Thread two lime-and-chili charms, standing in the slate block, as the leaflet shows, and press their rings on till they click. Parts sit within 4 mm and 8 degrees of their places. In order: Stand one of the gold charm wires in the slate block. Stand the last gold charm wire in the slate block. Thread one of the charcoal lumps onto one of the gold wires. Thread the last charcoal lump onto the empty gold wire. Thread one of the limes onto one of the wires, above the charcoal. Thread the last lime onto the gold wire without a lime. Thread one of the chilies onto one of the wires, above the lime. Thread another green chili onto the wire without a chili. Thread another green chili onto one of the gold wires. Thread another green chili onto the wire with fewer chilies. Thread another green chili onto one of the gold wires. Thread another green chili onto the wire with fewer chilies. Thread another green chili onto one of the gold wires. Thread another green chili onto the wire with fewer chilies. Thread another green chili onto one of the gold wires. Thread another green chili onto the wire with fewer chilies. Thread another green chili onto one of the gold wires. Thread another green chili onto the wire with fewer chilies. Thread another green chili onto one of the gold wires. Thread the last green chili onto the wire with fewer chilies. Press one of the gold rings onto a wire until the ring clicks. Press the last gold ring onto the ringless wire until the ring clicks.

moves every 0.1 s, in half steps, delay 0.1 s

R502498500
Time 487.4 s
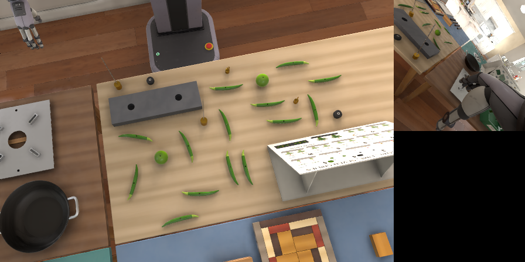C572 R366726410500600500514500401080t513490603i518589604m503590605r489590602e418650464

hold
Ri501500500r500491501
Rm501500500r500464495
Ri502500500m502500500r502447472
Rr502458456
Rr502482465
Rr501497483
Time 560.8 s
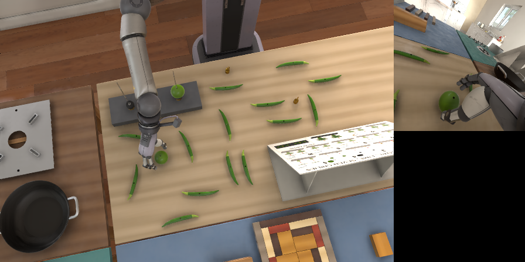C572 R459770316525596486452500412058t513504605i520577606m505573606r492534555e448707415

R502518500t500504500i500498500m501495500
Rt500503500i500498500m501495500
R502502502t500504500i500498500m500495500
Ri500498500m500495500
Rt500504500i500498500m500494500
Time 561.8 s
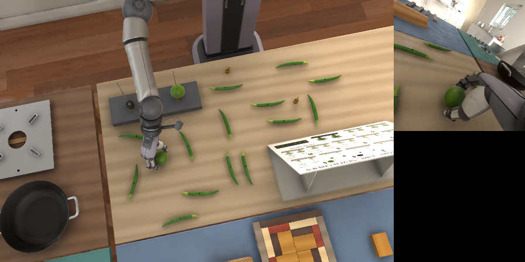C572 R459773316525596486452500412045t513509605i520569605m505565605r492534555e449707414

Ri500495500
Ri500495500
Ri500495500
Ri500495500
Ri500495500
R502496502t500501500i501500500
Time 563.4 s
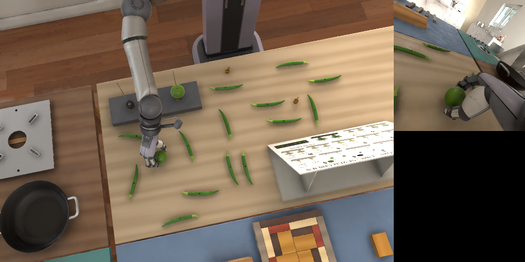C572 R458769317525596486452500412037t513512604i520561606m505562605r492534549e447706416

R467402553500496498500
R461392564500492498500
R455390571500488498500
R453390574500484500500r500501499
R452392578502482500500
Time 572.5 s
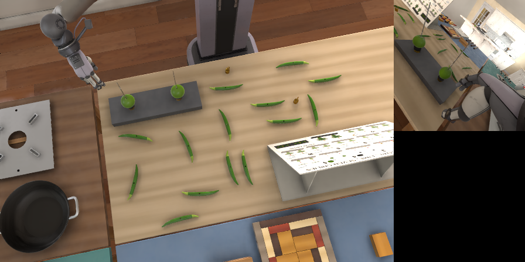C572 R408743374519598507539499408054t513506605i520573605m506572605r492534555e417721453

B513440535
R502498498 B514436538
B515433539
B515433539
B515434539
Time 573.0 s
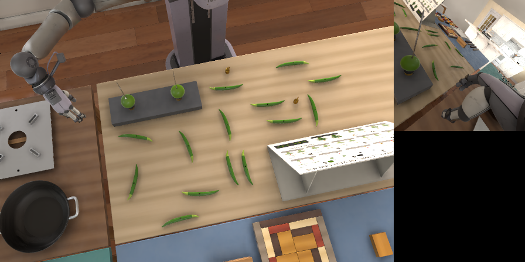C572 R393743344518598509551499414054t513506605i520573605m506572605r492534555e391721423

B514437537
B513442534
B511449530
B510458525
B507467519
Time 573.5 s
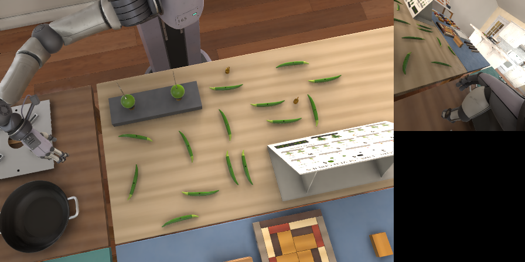C572 R384744314516598511561499421054t513506605i520573605m506572605r492534555e373721394

B505477513
B502488507
hold
hold
hold
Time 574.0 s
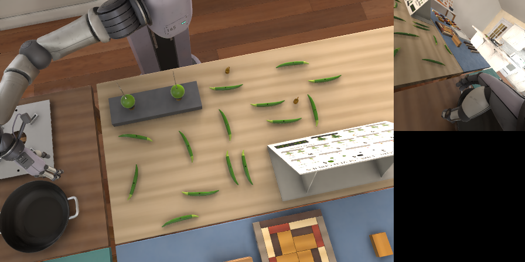C572 R383743306516598512564499423054t513506605i520573605m506572605r492534555e370721387

hold
R502500498500498500500
R521498506500490500500
R544496517498478502500
R568502526498458502500
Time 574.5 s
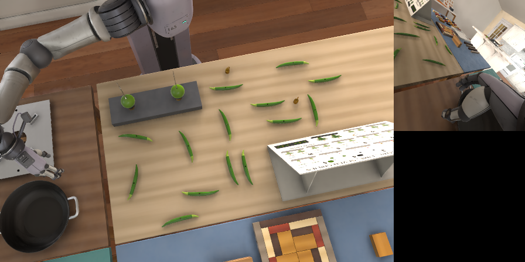C572 R385743307515598512567499426054t513506605i520573605m506572605r492534555e370721387

R584508531498440502500
R591514534496428501500
R589518534496420501500
R583520535496418499500
R579520534496416499500
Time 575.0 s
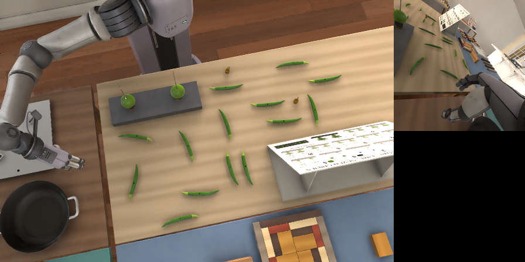C572 R401746313507599515593499464054t513506605i520573605m506572605r492534555e371720384

R573522533494416499500
R571522532495416497500
R569524532495418497500
R567524532496418497500
R567524532496418497500
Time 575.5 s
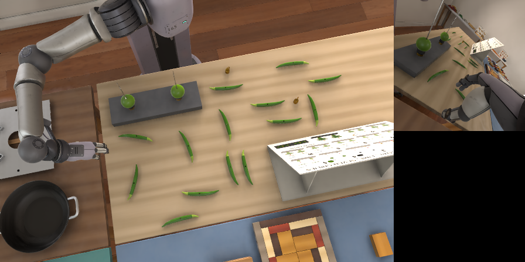C572 R413750319501599514599497515054t513506605i520573605m506572605r492534555e373715377

R567524534496416497500
R569526534497416495500
R570526536497416495500
R574528539499418496500
R575530543499418496500
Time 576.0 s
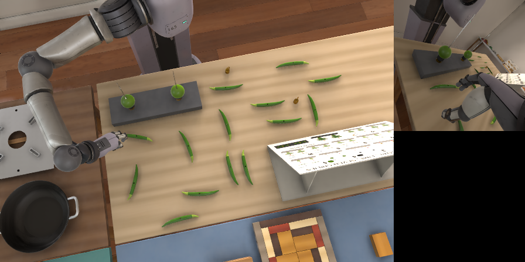C572 R428756326496599510571496570054t513506605i520573605m506572605r492534555e379708367

R578536548499418494500
R578544550499424494500
R565550542499440496500
R547552532500460498500
R527538520500478498500
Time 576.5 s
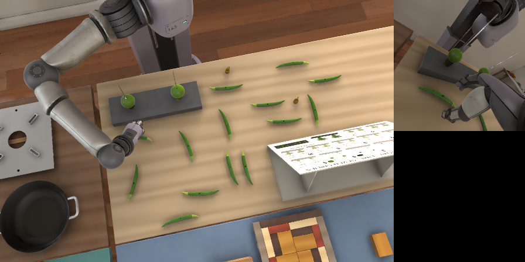C572 R440764334495600507533495594054t513506605i520573605m506572605r492534555e389703357

R512522511
hold
hold
hold
hold
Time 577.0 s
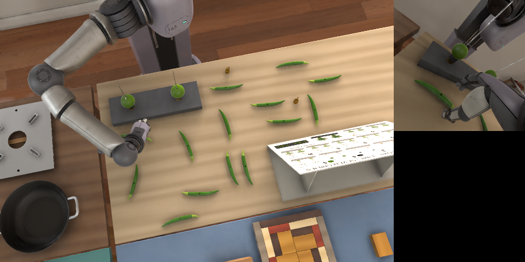C572 R442768335495600507527494596054t513506605i520573605m506572605r492534555e390703356

hold
R502510502t500504500i500495500m500495500
R504522503
R503534505i500496500m500495500
R504540503t500503500i500495500m500495500
R502538502t500504500i500495500m500495500
R502530502i500495500m500495500
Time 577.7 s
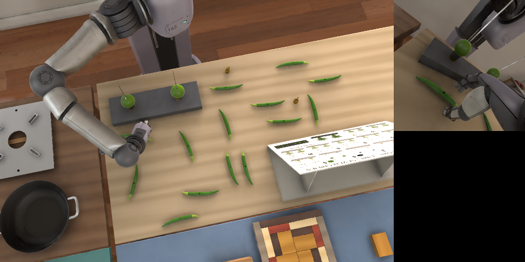C572 R443773336495600507527494596043t513510605i520566606m506565605r492534555e392704354

R502518502t500504500i500495500m500495500
Rt500504500i500494500m500495500
Rt499505500i500494500m500495500
Ri500494500m500495500
Rt499506500i500494500m500495500
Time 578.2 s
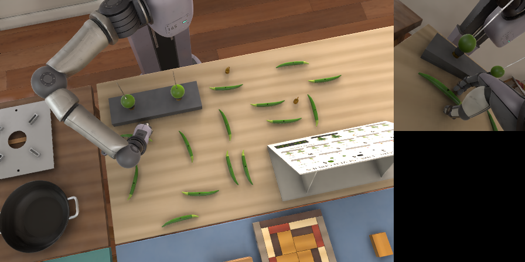C572 R443775336495600506527495596032t513513605i520557606m506557605r492534555e392704354

Rt499506500i500494500m500495500
Rt499507500i500494500m500495500
R502506502502500500500t499508500i500494500m500495500
Rt499509499i500494500m500495500
Rt499511499i500493500m500495500
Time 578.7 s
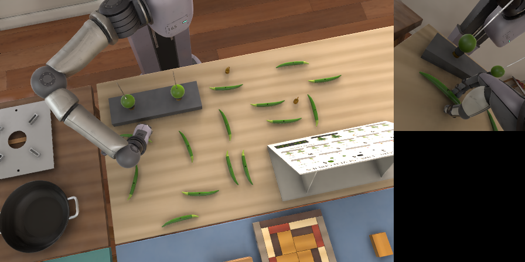C572 R443775335495600506527496596022t513514605i520548606m506550605r492534555e392704354

Rm500495500
Rt499510499m500494500
Rt500510499
hold
Rt500506499i500498499
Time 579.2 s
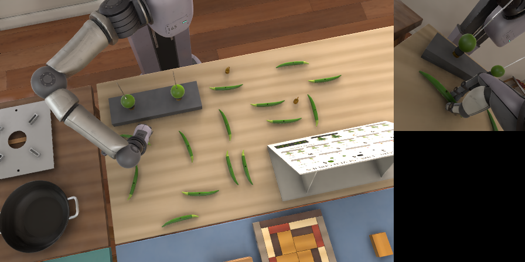C572 R443776335495600506527496596010t513519605i520543606m506542606r492534555e392704354

Rt500510498i499495498m499497498
Rt500516496i498493497m499494497r500500497
Rt501520495i498493497m499493496
R501502504t501519495
R504484509r500500498
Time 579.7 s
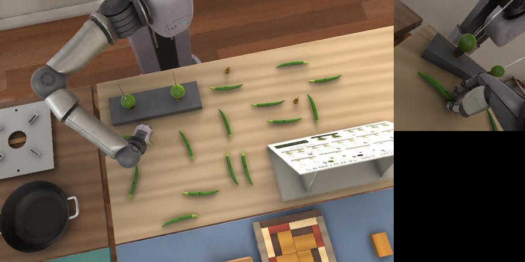C572 R443776335495600506527496596007t513521605i520541605m505540605r492534553e392704354

R511458515502498500500r500500498
R524424525500492500500i497493497r500500498
R538396536500484500500
R550380547500476500500r500500498
R557374554500468500500
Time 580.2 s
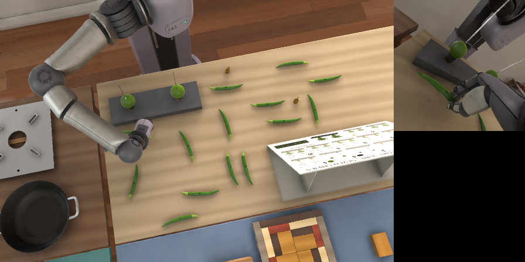C572 R448762340494600506521495598006t513522605i520541605m505541605r492534550e391701355

R560374559500460500500
R561374563502456500500r500501498e541452480
R562376565502454500500
R564376568502452500500
R566380570500454500500
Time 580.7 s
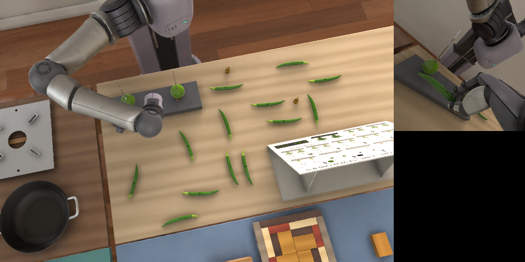C572 R458739351493600504495495600006t513522605i520541605m505541605r492535547e399691351

R569384573500458500500r500501499
R574398580500468500500
R577414583502476500500
R574438578
R563460563
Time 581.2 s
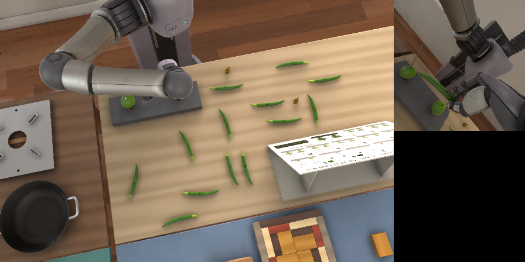C572 R474718367492600502470495595006t513522605i520541605m505541605r492536546e414677350

R542480543
hold
R510496510
hold
hold
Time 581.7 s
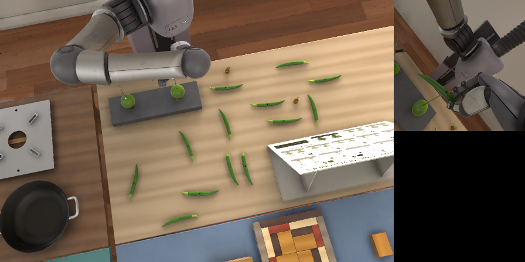C572 R479715372492600503469495595006t513522605i520541605m505541605r492536546e419674350

hold
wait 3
R500506508500498502500
R502510513498494502500
R501516516
R501516515498494502500
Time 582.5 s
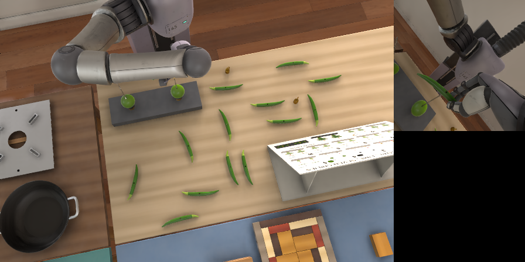C572 R479716373492600502468495594006t513522605i520541605m505541605r492536546e420674350

R502516511
R501516506
R501516504500498500500
R502516502
R502522502
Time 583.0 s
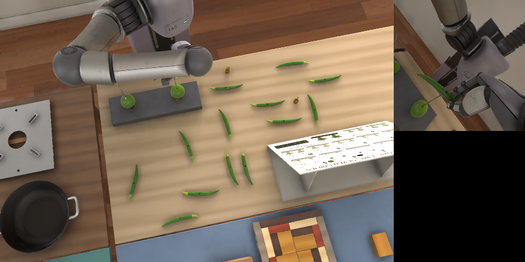C572 R479720374491600502466495594006t513522605i520541605m505541605r492536546e421674349

R502532502
R502552502
R502572500
R502592500
R500604500
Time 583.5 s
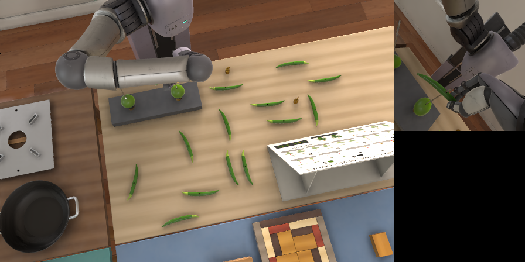C572 R479731374491600502466495594006t513522605i520541605m505541605r492536546e422678347

R500602502e514544478
R500592502
R500572502
R500554502
R502532502
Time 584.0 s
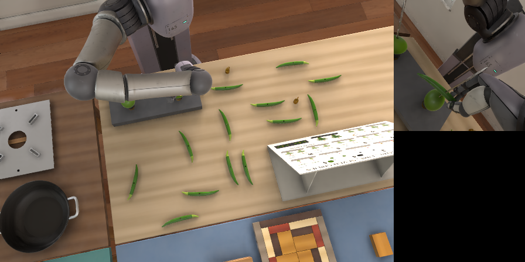C572 R479748374491600502466495594006t513522605i520541605m505541605r492536546e424685344

hold
hold
hold
hold
R502496502t501513497i498494498m499495498
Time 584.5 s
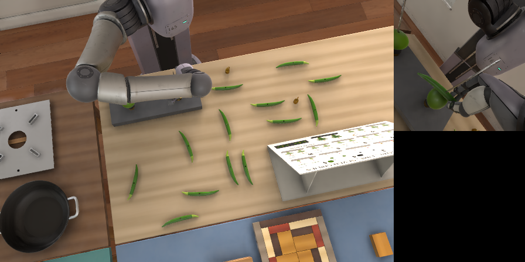C572 R479750374491600502466495594006t513522605i520541605m505541605r492536546e424685343

Rt500504499i499498499m500498499
Rt500499500i500501500m500501500
R500496500t500498500i500502500m500502500
Rt500498500i500504500m500504500
Rt501497500i501506501m500504500
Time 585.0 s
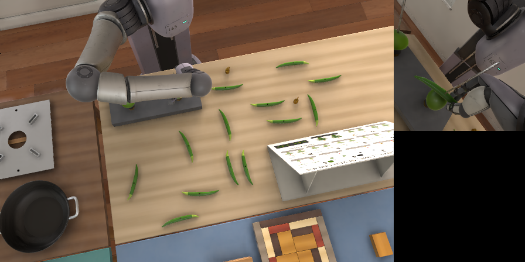C572 R479749374491600502466495594011t512518605i519541605m505543605r492536546e424685343

Rt501497499i501516500m500512500r500499504
R502500502t500499499i502518499
Rt500502500i501512500r500499504
Rt500505500i500503500r500499505
Rt500506500
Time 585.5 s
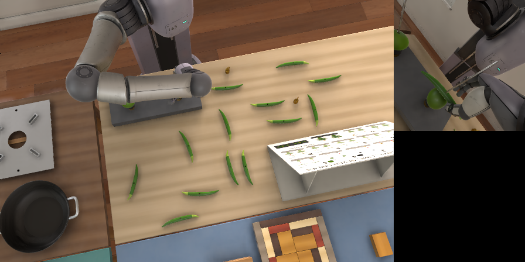C572 R479750374491600502466495594025t513518605i520557606m505555605r492534552e424685343

Rt500505500r500499503
Rr500500502
hold
hold
hold
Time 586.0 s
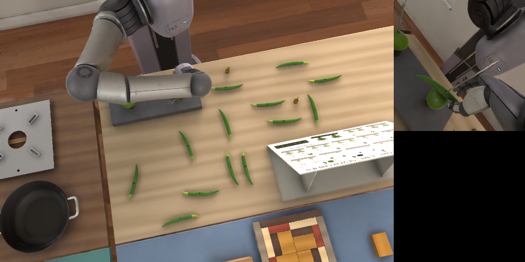C572 R479750374491600502466495594019t513523605i520556606m505555605r492534555e424685343

hold
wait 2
R504478501t500498500i500502500m500502500
R509456494500502500500t500492500i500507500m500508500
R518442471500514500500m500507500
R525440444500528500500t500495500
